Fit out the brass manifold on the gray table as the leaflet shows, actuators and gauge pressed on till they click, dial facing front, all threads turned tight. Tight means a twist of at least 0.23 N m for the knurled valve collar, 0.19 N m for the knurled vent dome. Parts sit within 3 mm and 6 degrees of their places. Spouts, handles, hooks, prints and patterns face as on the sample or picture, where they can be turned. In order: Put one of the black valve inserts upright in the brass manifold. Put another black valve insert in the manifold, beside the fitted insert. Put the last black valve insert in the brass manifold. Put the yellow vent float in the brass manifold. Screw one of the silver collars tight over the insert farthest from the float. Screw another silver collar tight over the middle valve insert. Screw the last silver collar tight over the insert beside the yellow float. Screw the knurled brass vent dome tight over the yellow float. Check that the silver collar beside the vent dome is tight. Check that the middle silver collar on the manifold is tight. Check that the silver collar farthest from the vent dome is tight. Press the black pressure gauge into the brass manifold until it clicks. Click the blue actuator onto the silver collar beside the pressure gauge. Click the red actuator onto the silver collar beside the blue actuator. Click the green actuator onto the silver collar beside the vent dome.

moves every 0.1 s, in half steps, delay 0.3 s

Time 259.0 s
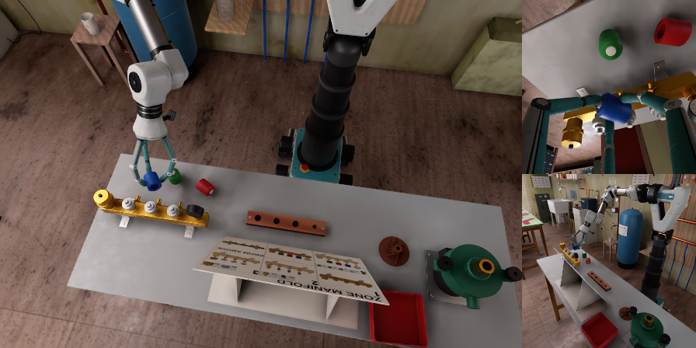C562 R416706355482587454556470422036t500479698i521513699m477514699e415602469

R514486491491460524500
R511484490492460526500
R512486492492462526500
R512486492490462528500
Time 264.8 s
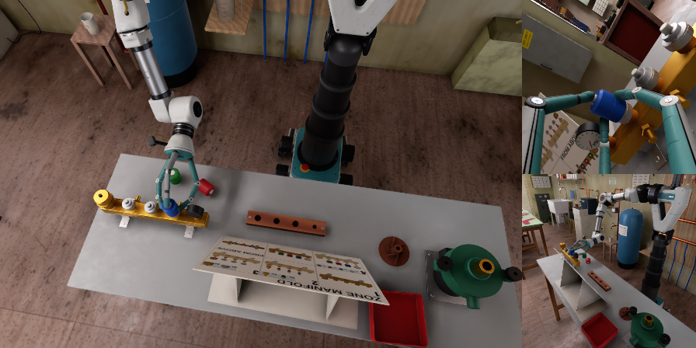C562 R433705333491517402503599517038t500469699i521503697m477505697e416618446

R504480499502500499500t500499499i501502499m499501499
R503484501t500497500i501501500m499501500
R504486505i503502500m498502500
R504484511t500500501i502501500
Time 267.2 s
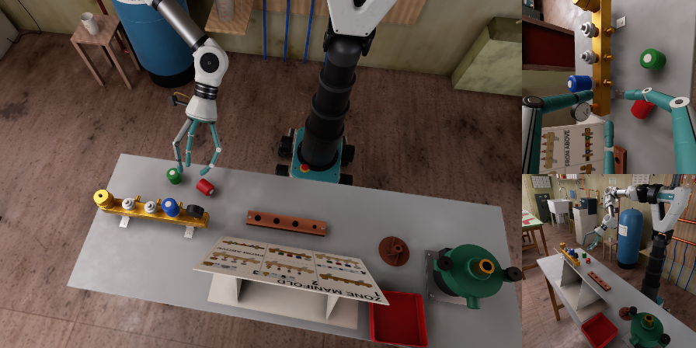C562 R445701360472572437559565548055t500466699i529517699m471517699e415606466

R530534482523540494500
R529536478522540497500
R526534477518534498500
R522532478515528499500
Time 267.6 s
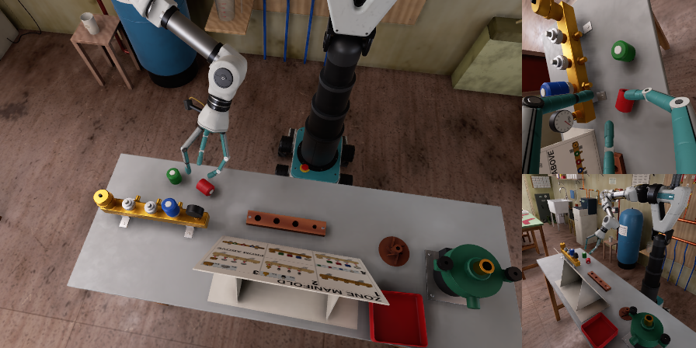C562 R450707362465583457574553541055t500466699i529517699m471517699e415612449

R514528485509518501500
R508522491504512501500
R504514499503506501500
hold
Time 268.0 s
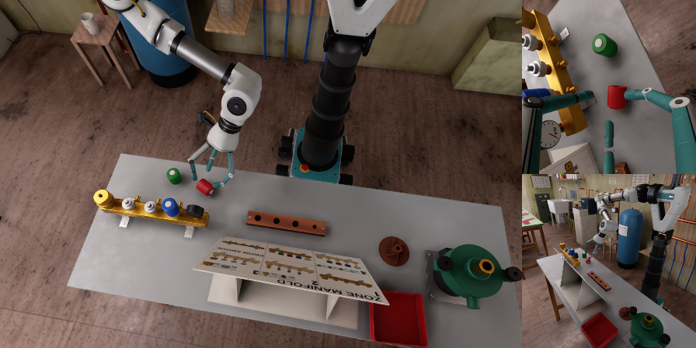C562 R454714359459588475583548530055t500466699i529517699m471517699e419618431

hold
hold
R500504500
R497512499
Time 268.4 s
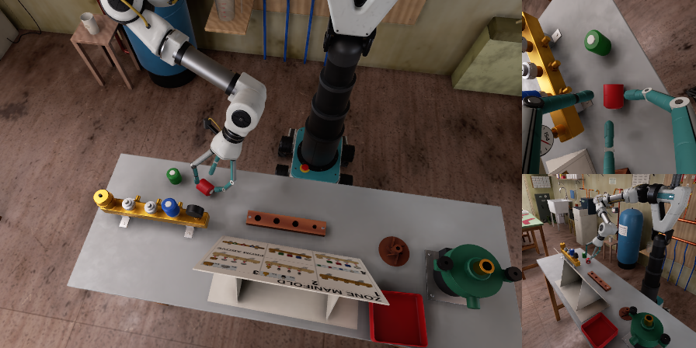C562 R455718358457588479584547527055t500466699i529517699m471517699e421620426

R495524497
R493534498
R493540498e501506497
R493538498500498500500t500502500i498499500m502498500
R495526497t500504500i496498500m504497500
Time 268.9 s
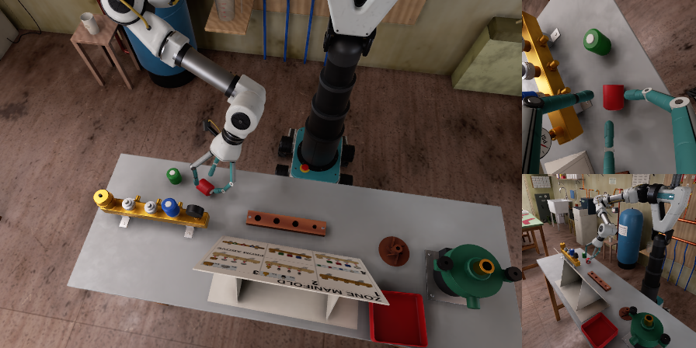C562 R454720357457588479584547527055t500466699i529517699m471517699e421621426

R497516499t500504500
Rt500504500i496498500m504498500
R503500501498502501500t500504500i496497500m504498500
R503498501t500504500i496497500m504498500
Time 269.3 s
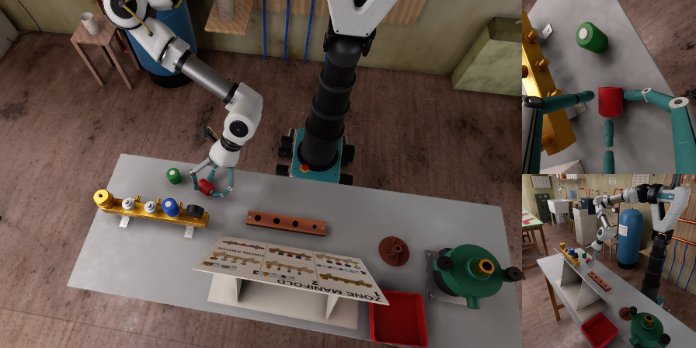C562 R452727357457588479584547528051t500468699i528516699m472516699e422622425

Rt500499500i500499500m504498500
R501498502499502498500t500501500i498499500m501499500
Rt500512497i486492496m513492496
Rt500523493i473485490m525486490
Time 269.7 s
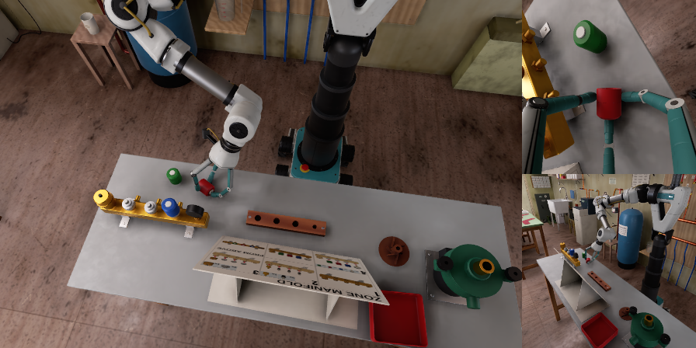C562 R452728357457588479584548527042t500472699i524514700m477513699e422623424

Rt500529490i465480485m534481485
Rt500527491i467479485
R503496501t500525492i467478485m531481486
R503490501
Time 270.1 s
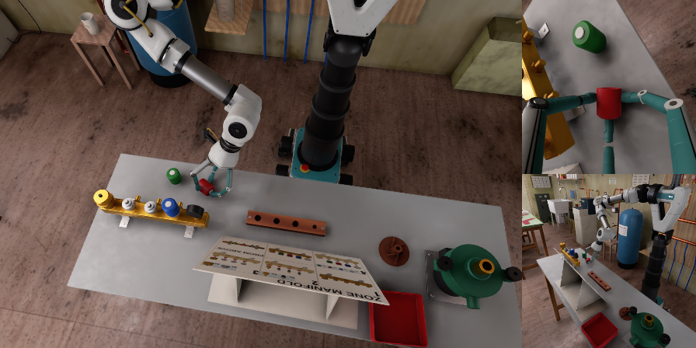C562 R452728357458588479584547526038t500474699i522514699m479512699e422623425

R503484501
R499472504496500499500
R496462508493502498500
R489452512486506496500
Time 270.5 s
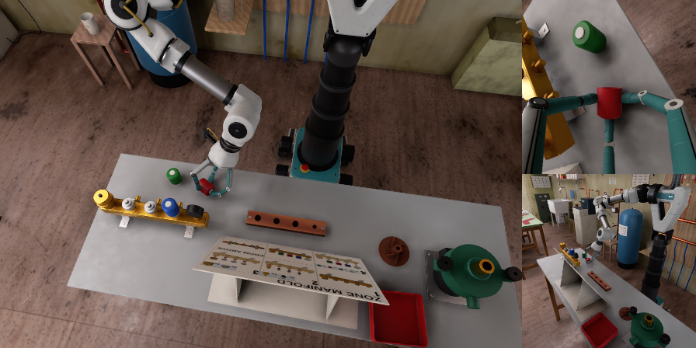C562 R452727357458588479584547526036t500476698i521514699m480512698e422622425

R480450517479508494500i468477485
R473452520469510489500
R468454523463512485500
R463454523461514483500
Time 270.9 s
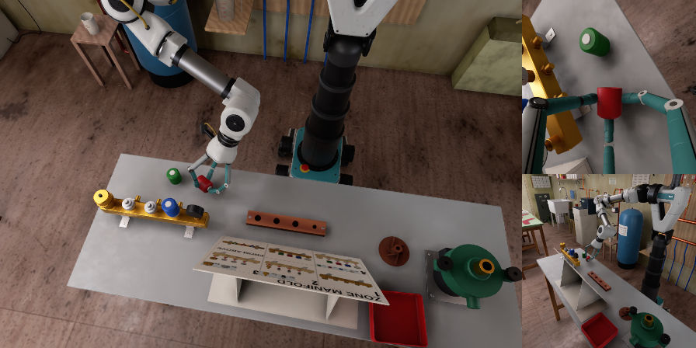C562 R451721358459588475586547522036t500476698i521514699m480512698e419619432

R464456518460514482500
R463458510458514480500i468477485m531483487
R462458506458514480500
R461458498459514478500
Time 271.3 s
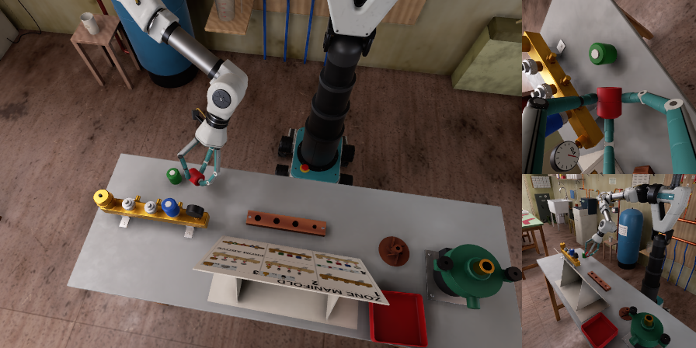C562 R446714360463585462590543508036t500475698i522514699m480512698e415614446

R462460494459512478500
R461462485461512477500
R463464483460510475500
R463466478460510475500
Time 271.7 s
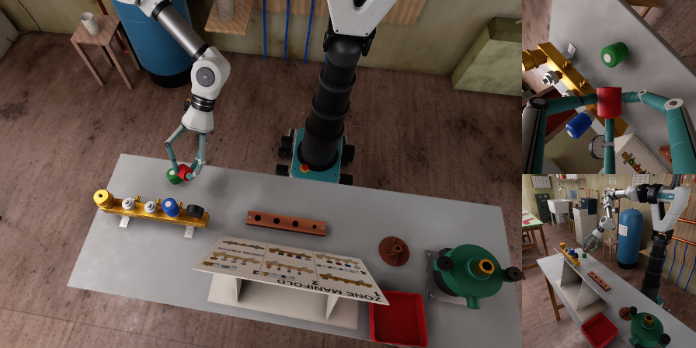C562 R439707360469577445594531490036t500475698i522513699m481512698e414607463

R467468475462508473500
R468470473462508473500i466477484m529481487
R467470469462508473500
R468474466463506470500
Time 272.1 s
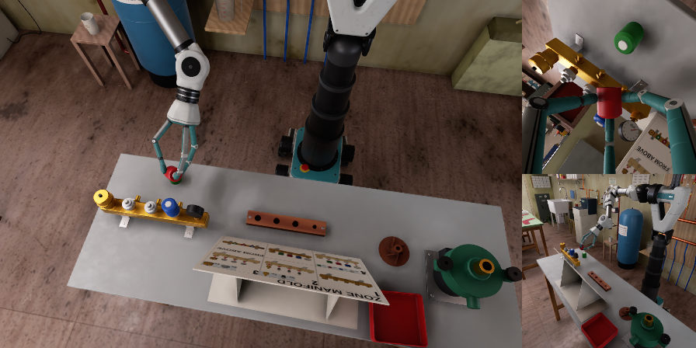C562 R432700356475566429597514478036t500475698i522513699m481512698e415602472

R469476464463506470500
R469480464463504470500
R471488463463504470500
R470496461465502470500
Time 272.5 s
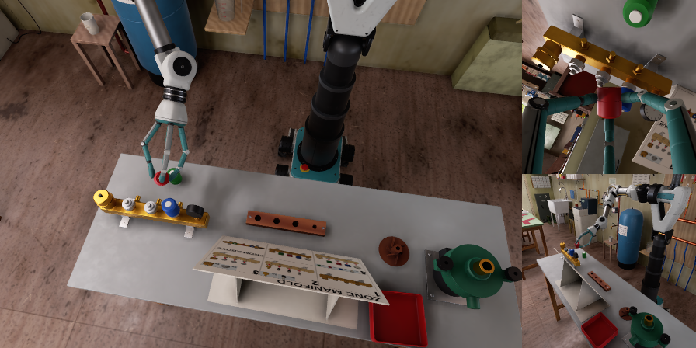C562 R427694349481552416596492473036t500475698i522513699m481512698e416601475

R472506461467502469500
R478516465472500473500
R485524473478500478500
R492526482485500486500
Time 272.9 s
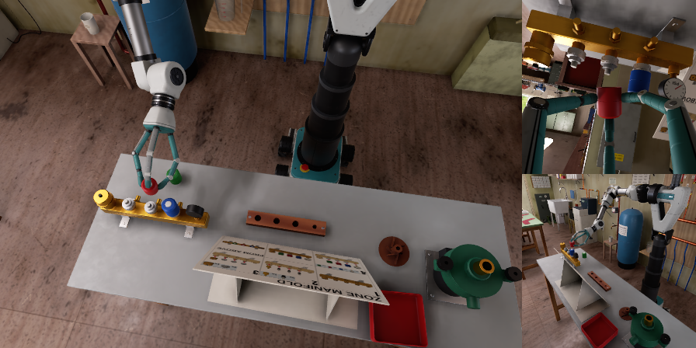C562 R421691342486535407592469475036t500475698i522513699m481512698e415603471

R497524491491500490500
hold
R503504501i467476484
hold
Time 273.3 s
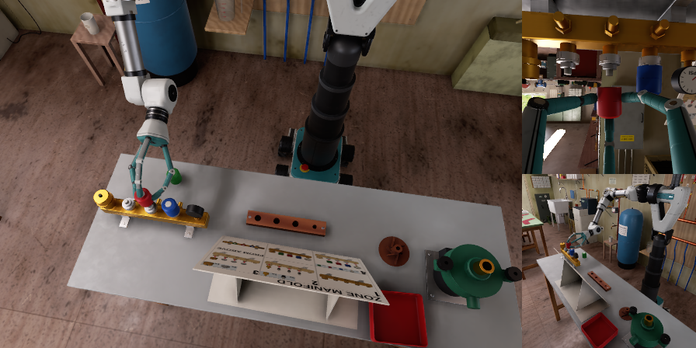C562 R417695336490523403586453481036t500475698i522513699m481512698e414608461

hold
hold
R504502499
R502506499502500499500
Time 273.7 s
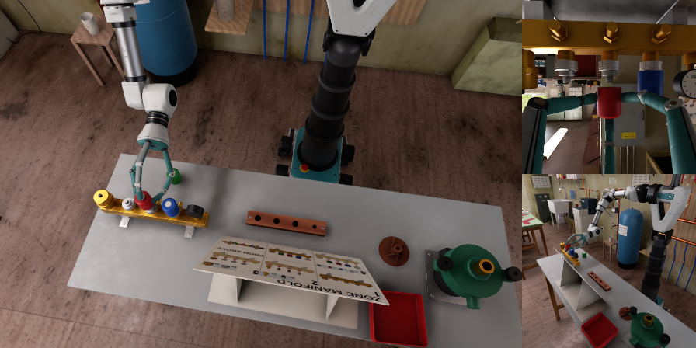C562 R417697336491521403585451482036t500475698i522513699m481512698e414609459

R502514499501500497500
R503518501501500497500e500506481
R504522501
R502520499
R504522501
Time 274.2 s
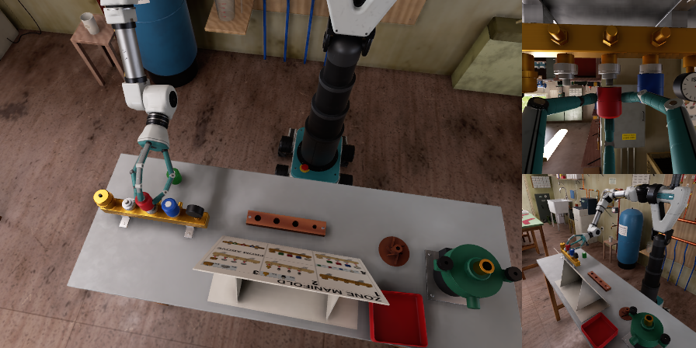C562 R417699335491522403585450481036t500475698i522513699m481512698e414610457

R503526503
R504534505
R506540504
R504534501t501524493i471473486
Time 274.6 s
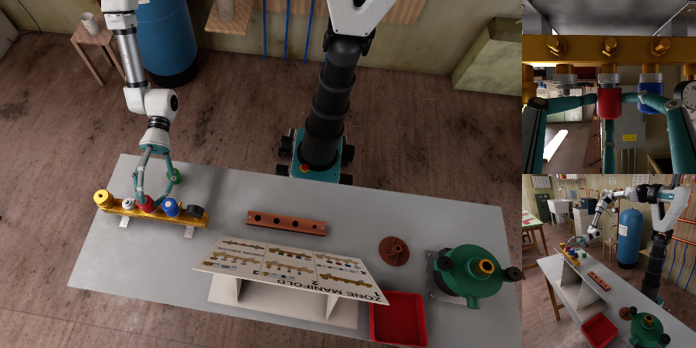C562 R417701335491521403585450481036t500475698i521514699m480512699e415611454

R504536499t500525492i470478487m534480485
hold
hold
hold
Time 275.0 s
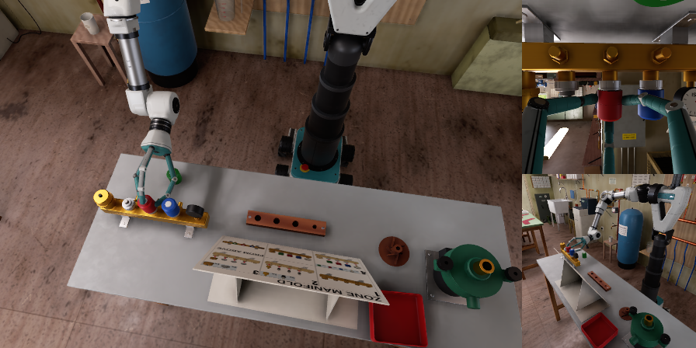C562 R417704336491519402585451482037t500476698i519516698m477513699e415614452

R508518497t500517495i478481491m528483490
R508508497t500506499i492493498m510494498
R508498497t500499500i501500500m500500501
R508490497t500499500i501500500m499500500
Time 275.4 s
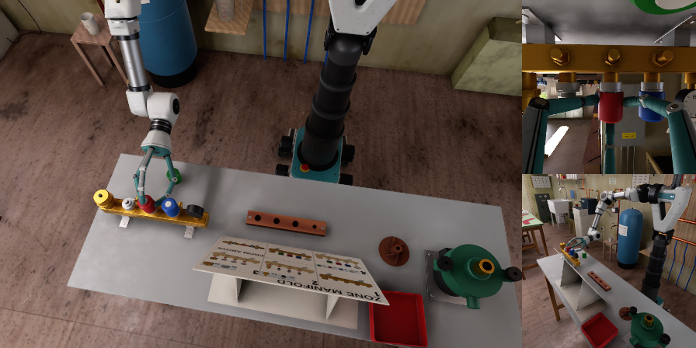C562 R416704336491518402585451482038t500478697i517519698m476515699e415614451

R508488497503500497500t500498500i501501500m499500500
R506488498t500499500i501501500m498501500
R505486503t500495500i505502500m496502500
R505482509t500492501i507499501m497501500
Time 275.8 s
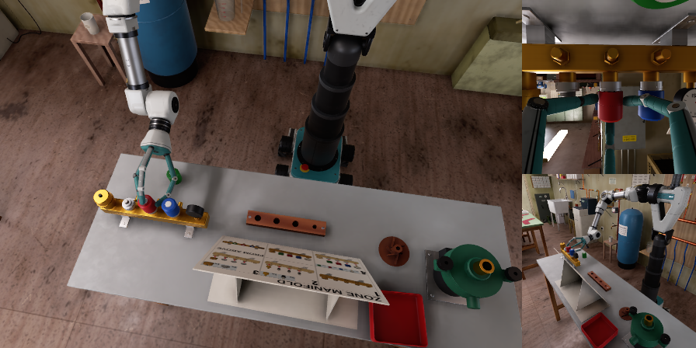C562 R416704336491521403585450481042t500476697i520519698m475516700e415613453

R506474519t500491502i507498501m498500500
R506464530502500499500t500495502i505497501
R508456537509502501500t500499501m499500500
R509452541514504504500t500499500i504500500m497501500
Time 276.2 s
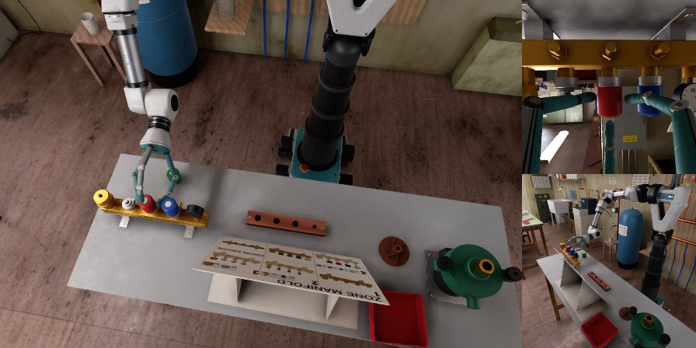C562 R417702336491522403584450481052t500469698i526520699m471518700e415612455

R513460540523504505500
R517470539530506507500
R520486535539506508500t500499500
R524496534541508510500
